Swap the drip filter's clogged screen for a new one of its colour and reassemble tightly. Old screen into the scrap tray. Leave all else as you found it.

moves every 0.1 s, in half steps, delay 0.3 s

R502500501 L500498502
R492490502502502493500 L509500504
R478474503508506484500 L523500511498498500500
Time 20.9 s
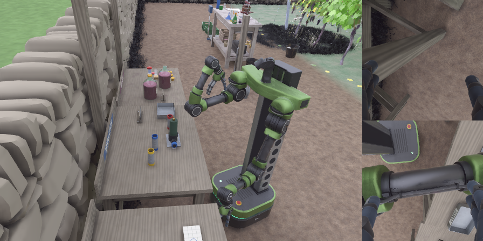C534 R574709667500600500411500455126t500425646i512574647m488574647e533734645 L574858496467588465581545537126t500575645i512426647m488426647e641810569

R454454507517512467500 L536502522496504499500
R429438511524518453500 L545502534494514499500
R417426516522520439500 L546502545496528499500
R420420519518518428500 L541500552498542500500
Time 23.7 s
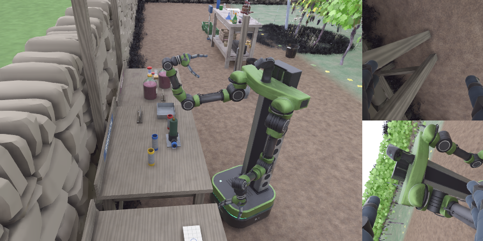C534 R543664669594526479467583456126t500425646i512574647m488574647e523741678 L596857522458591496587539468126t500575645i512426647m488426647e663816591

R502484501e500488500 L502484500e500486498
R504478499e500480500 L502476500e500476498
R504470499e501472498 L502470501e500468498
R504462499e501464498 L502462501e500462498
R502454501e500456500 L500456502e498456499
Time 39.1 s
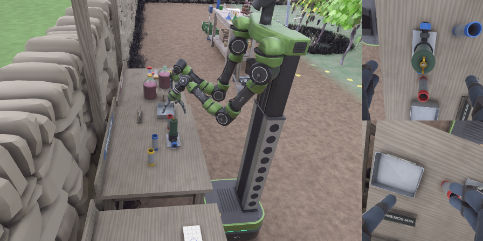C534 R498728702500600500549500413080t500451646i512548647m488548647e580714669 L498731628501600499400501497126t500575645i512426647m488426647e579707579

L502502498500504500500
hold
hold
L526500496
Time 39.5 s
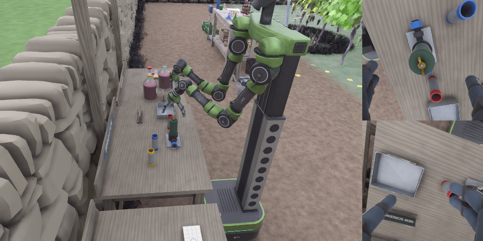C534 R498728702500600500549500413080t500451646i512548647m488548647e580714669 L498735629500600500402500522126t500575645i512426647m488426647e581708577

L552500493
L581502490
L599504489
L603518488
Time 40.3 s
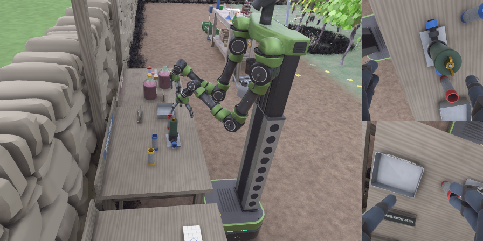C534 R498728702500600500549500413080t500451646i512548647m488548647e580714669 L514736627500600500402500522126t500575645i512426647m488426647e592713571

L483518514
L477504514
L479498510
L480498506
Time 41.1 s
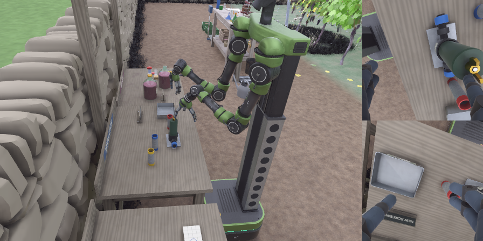C534 R498728702500600500549500413080t500451646i512548647m488548647e580714669 L517744629500600500402501522126t500572647i512426647m488426647e595714569

L482498463t500505498
L495498452
L509498447
L528498453
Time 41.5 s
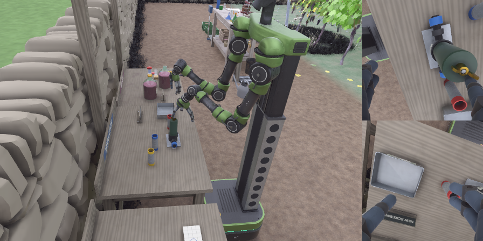C534 R498728702500600500549500413080t500451646i512548647m488548647e580714669 L513744628500600500402501522126t500575646i512426647m488426647e593713570

L541500466t500498501
L549500487t500496502
R504498500 L549500507t500495502
L541498528t500494503
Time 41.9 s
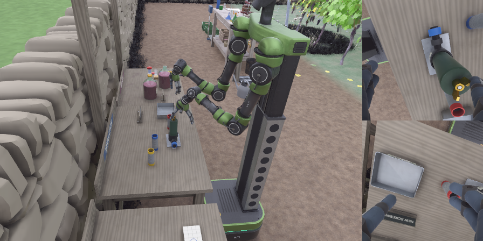C534 R498728702500600500549500413080t500451646i512548647m488548647e580714669 L513744620500600500403500522126t500580643i512426647m488426647e596714566

L526498542t500494502
L507498552t500495502
L489498551
L472498543
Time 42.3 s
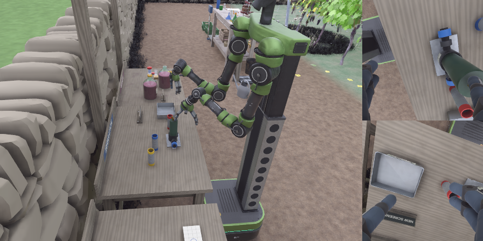C534 R498728702500600500549500413080t500451646i512548647m488548647e580714669 L521744620500600500402500521126t500577644i512426647m488426647e601715563

L460498528t500501500
L455498508t500503499
L457498488t500505498
L467498467t500505498
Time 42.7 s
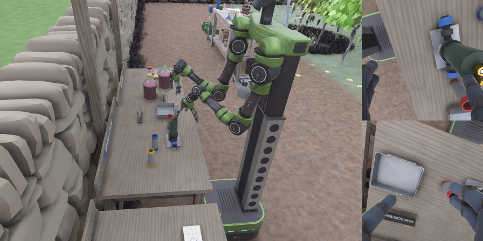C534 R498728702500600500549500413080t500451646i512548647m488548647e580714669 L520744629500600499402500521126t500571647i512426647m488426647e597714568

L480498454t500505498
L499498446t500505498
L517498444
L536498454
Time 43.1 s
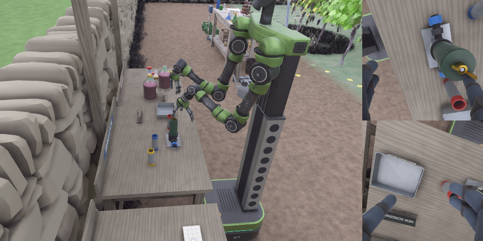C534 R498728702500600500549500413080t500451646i512548647m488548647e580714669 L512744628501600500402501522126t500572647i512426647m488426647e592713571

L545498470
L549500491t500497501
L547500512t500496502
L537498531t500495502
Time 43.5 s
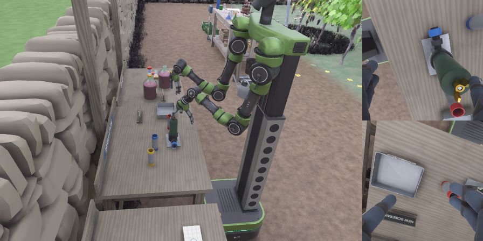C534 R498728702501600500549500413080t500451646i512548647m488548647e580714669 L513744620500600500402500522126t500579644i512426647m488426647e596714566

L524498544
L503498552t500496502
L487498551
L470498541
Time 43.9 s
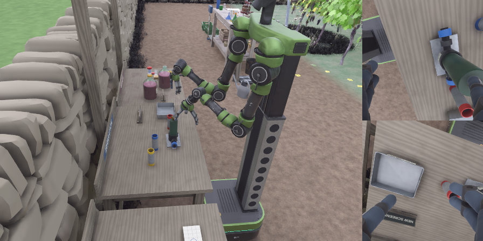C534 R498728702500600500549500413080t500451646i512548647m488548647e580714669 L521744620500600500402500521126t500578644i512426647m488426647e601715564

L460498526
L458498502t500502499
L464498483t500504498
L478498478
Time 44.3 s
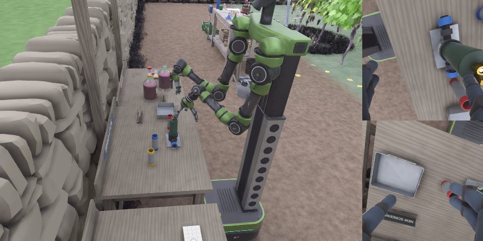C534 R498728702500600500549500413080t500451646i512548647m488548647e580714669 L520744629500600499402500521126t500572647i512426647m488426647e597714569

L491498485t500505498
L497498492t500505498
Lt500505498
hold
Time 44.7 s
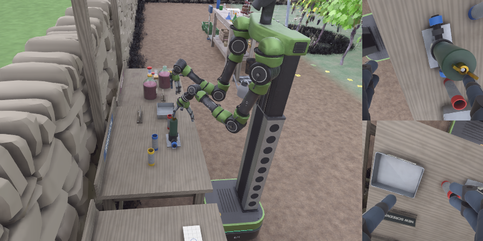C534 R498728702500600500549500413080t500451646i512548647m488548647e580714669 L513744628501600500402501522126t500572647i512426647m488426647e593713571

hold
L498498482
L495498464
L501498452
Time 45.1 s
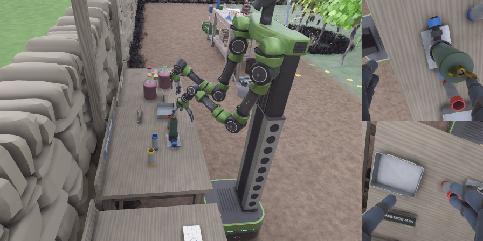C534 R498728702500600500549500413080t500451646i512548647m488548647e580714669 L513744628500600500402500522126t500576645i512426647m488426647e593713570

L515498448
L532500457t500499500
L546500472t500497501
L550498495t500495502
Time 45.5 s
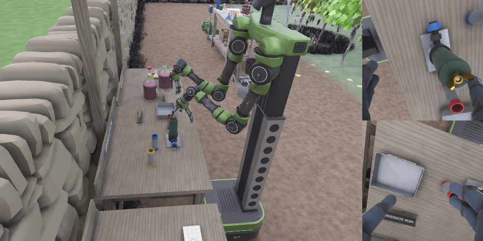C534 R498728702500600500549500413080t500451646i512548647m488548647e580714669 L512743624500600500403500522126t500578644i512426647m488426647e594713568

L548498516
L535498535t500495502
L518498546t500495502
L499498552t500496502
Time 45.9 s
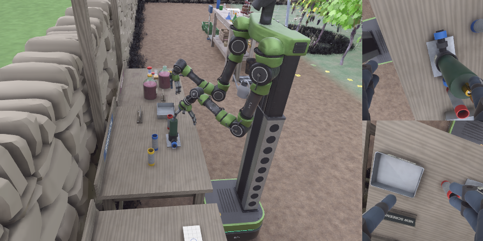C534 R498728702501600500549500413080t500451646i512548647m488548647e580714669 L518743618500600500402500522126t500579644i512426647m488426647e600715564

L483500550
L467498537
L458498522t500502500
L456498500t500503499
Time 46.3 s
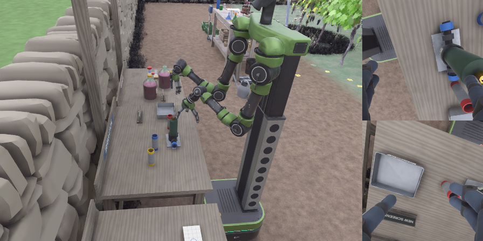C534 R498728702500600500549500413080t500451646i512548647m488548647e580714669 L522743625500600500402500521126t500573646i512426647m488426647e599715566

L458498480t500505498
L472498460t500505498
L487498449t500505498
L507498445t500505498
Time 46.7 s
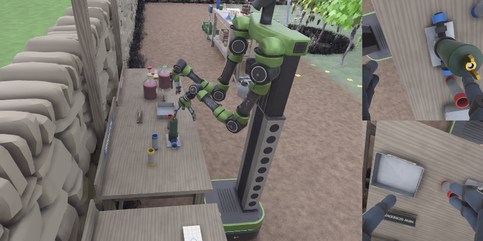C534 R498728702500600500549500413080t500451646i512548647m488548647e580714669 L515743630500600500402501522126t500571648i512426647m488426647e593713571

L523498448
L538498460
L548498475t500498500
L550500499t500497501
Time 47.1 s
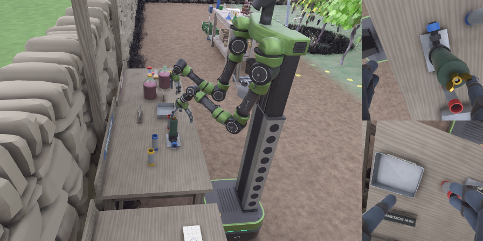C534 R498728702500600500549500413080t500451646i512548647m488548647e580714669 L511743623500600500403500522126t500577645i512426647m488426647e594713568

L546500518t500495502
L532500537
L517498549t500495502
L495498553t500496502
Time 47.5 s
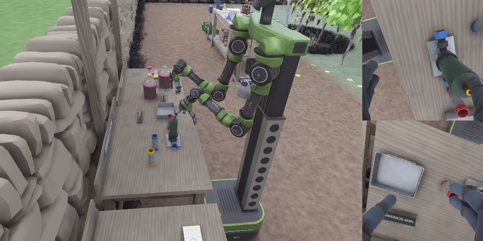C534 R498728702500600500549500413080t500451646i512548647m488548647e580714669 L518743618500600500402500522126t500579643i512426647m488426647e600715564

L480498548
L465496535
L458498518
L460498498t500503499
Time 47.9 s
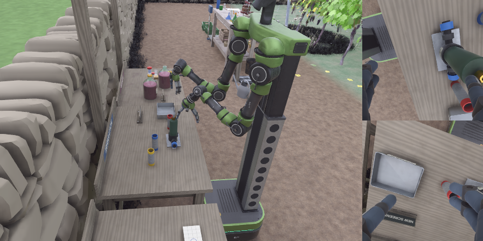C534 R498728702500600500549500413080t500451646i512548647m488548647e580714669 L522743625500600500402500521126t500574646i512426647m488426647e599715566

L466498483t500503499
L479498472
L489498471
L497498472t500501499
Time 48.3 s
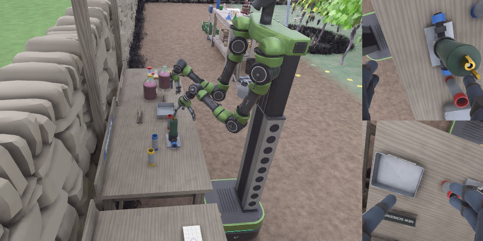C534 R498728702500600500549500413080t500451646i512548647m488548647e580714669 L515743630500600500402501522126t500573647i512426647m488426647e593713571

L502498476
L504500478
L504500482
L507500487
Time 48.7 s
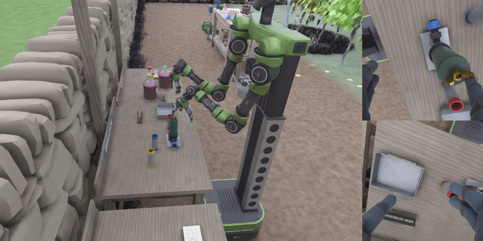C534 R498728702500600500549500413080t500451646i512548647m488548647e580714669 L512743626500600500402500522126t500575646i512426647m488426647e593713570

L505498491
L505498493
hold
hold
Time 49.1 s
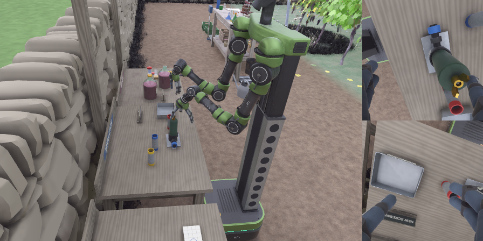C534 R498728702500600500549500413080t500451646i512548647m488548647e580714669 L512743623500600500402500522126t500575645i512426647m488426647e594714568

hold
hold
L486500505t500491500i500509500m500509500
L469502513t500487500i500512500m500512500
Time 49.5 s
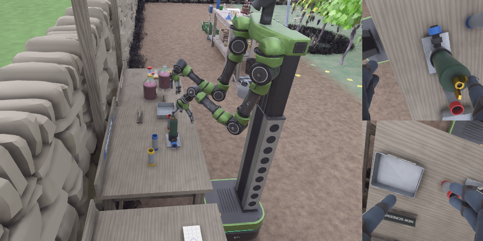C534 R498728702500600500549500413080t500451646i512548647m488548647e580714669 L512743622500600500402500522126t500575645i512426647m488426647e595714568

L448504523t500488500i500511500m500511500
L436506528t500489500i500511500m500511500
L440506526t500488500i500511500m500511500
L454504520t500488500i500511500m500511500
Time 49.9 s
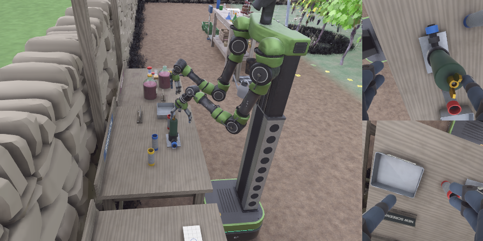C534 R498728702500600500549500413080t500451646i512548647m488548647e580714669 L509743624500600500402500522112t500565646i512436647m488436647e593713569

L475502510t500489500i500511500m500511500
Lt500489500i500511500m500511500
L500498498t500488500i500511500m500511500
Lt500488500i500511500m500511500
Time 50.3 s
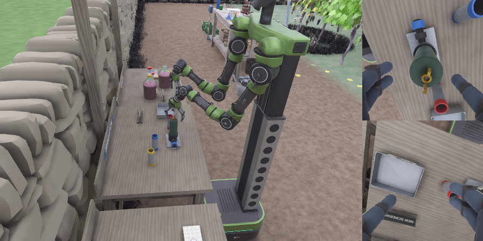C534 R498728702501600500549500413080t500451646i512548647m488548647e580714669 L499745628501600499402501522086t500551646i512449647m488449647e584710574

Lt500494500i500507500m500507500
Lt500491498i500508499m500508499
Lt500496500i500504500m500504500
Lt500491498i500507499m500507499
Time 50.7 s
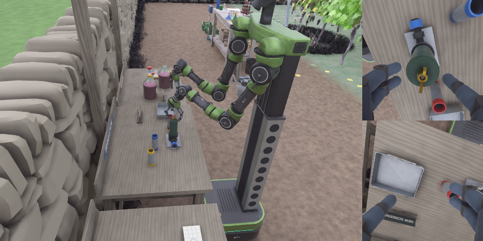C534 R498728702500600500549500413080t500451646i512548647m488548647e580714669 L498744628500600500402500522059t500537646i512462647m488462647e583709575

Lt500498501i500503500m500503500
L502500500500498500500t500496501i500505500m500505500
L502500500500494500500t500497501i500504500m500504500
Lt500495500i500505500m500505500
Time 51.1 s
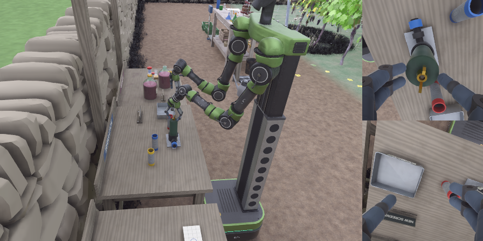C534 R498728702500600500549500413080t500451646i512548647m488548647e580714669 L498745628500600500402500522044t500530644i512468646m488468646e583709575

Lt500495500i500505500m500505500
Lt500495500i500505500m500505500
Lt500495500i500504500m500504500
Lt500495500i500504500m500504500
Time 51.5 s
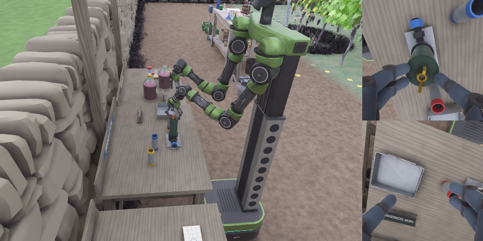C534 R498728702500600500549500413080t500451646i512548647m488548647e580714669 L498745629500600500402500519036t500526646i512473646m488473646e583709575

Lt500495500i500504500m500504500
Lt500495500i500504500m500504500
Lt500495500i500504500m500504500
Lt500495500i500504500m500504500
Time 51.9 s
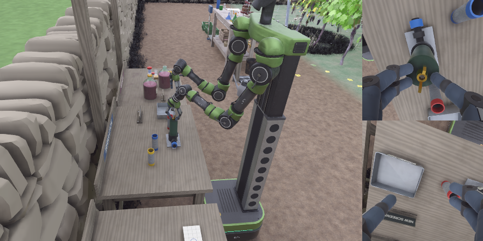C534 R498728702500600500549500413080t500451646i512548647m488548647e580714669 L498745629500600500402500519025t500520646i512478646m488478646e583709575

Lt500495500i500504500m500504500
Lt500500499i500504500m500504500
Lt500501499i500504500m500504500
Li500504500m500504500
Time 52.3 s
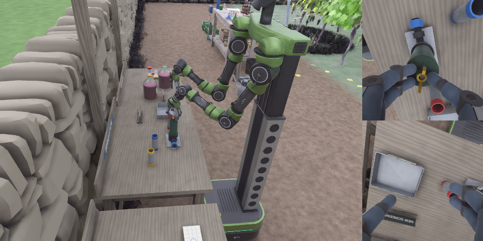C534 R498728702500600500549500413080t500451646i512548647m488548647e580714669 L498745629500600500402500519015t500515646i512483646m488483646e583709575

Li500504500m500504500
Lt500501500i500504500m500504500
Li500505500m500505500
Li500499500m500505500
Lt500498499i500502499m500502499
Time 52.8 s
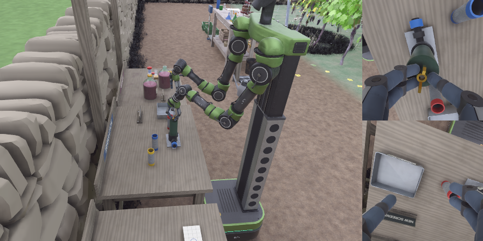C534 R498728702500600500549500413080t500451646i512548647m488548647e580714669 L498745629500600500402500519011t500516645i512488646m488488646e583709575

Lt500490497i500507497m500506497
Lt500488495i500510496m500507496
Lt500491496m500506497
Lt500489495i500511495m500508496
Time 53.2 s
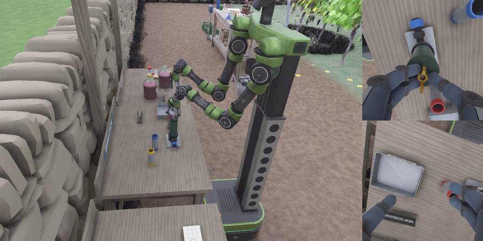C534 R498728702500600500549500413080t500451646i512548647m488548647e580714669 L498745629500600500402500519010t500516645i512489647m488491647e583709575

Lt500489495i500512495m500509496
hold
hold
L502498498500478502500t500489496
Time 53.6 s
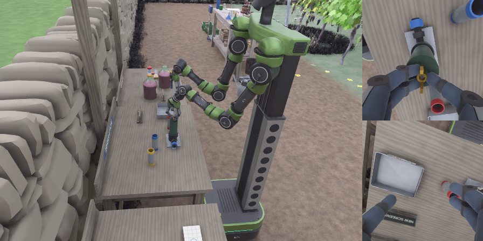C534 R498728702500600500549500413080t500451646i512548647m488548647e580714669 L498745629500600500402500519006t500513644i512490646m488492646e583709575

L502498498500452502500
L502498498500428500500
L502498498500414500500
L502498498500412500500
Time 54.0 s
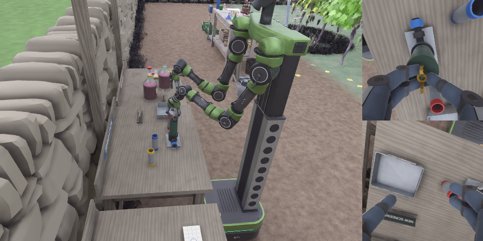C534 R498728702500600500549500413080t500451646i512548647m488548647e580714669 L498745629500600500401500516005t500513644i512490646m488492645e583709576

L502498500500416502500
L502496498500434502500
L502494500500456500500
L504490498500476500500
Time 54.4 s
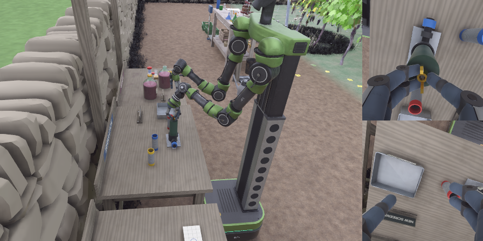C534 R498728702500600500549500413080t500451646i512548647m488548647e580714669 L498745629500600500405500469005t500513644i512490646m488493645e580707580

L502486498
L502480498
R503498494 L502474500
R502498476500498500500 L502466498
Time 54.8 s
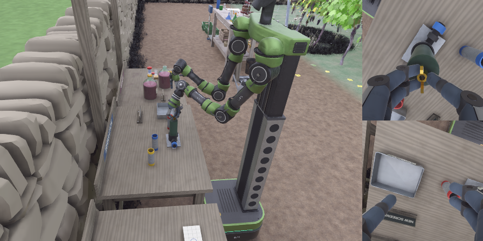C534 R498728702500600500549500413080t500451646i512548647m488548647e580714669 L498744629500600500419500441005t500513644i512490646m488493645e577705584

R501498450500496500500 L504460498
R502496417500488500500 L503452490
R502496393500478500500 L506448477
R503496381500468500500 L511456447
